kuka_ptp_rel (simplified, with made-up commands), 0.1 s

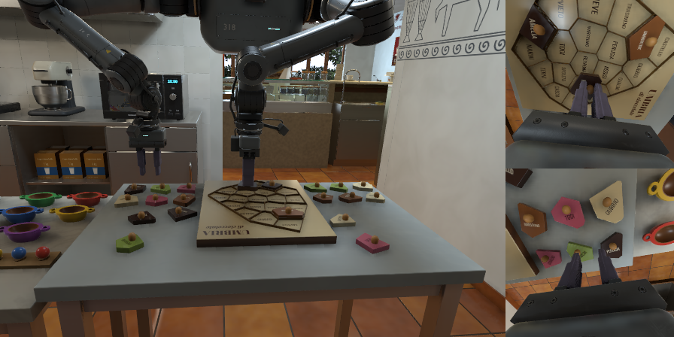R joints 70 69 -123 131 -50 -37 -40, 211 -305 69, 0 0 -100, 0 -100 0, 33. L joints 75 3 -112 95 -69 -16 89, 338 -28 83, 0 0 -100, 100 -4 0, 14. Torso joints 667. Base. Camera 1106 -99 349, -95 10 -29, 10 99 3

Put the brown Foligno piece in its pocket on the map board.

R: PTP_REL {A1 -0.75, A2 2.59, A3 0.19, A4 -1.14, A5 1.75, A6 1.08, A7 -4.11}
L: PTP_REL {A1 -0.67, A2 -1.34, A3 -0.28, A4 -1.44, A5 0.28, A6 -0.14, A7 -0.26}
L: GRIP(9.8)
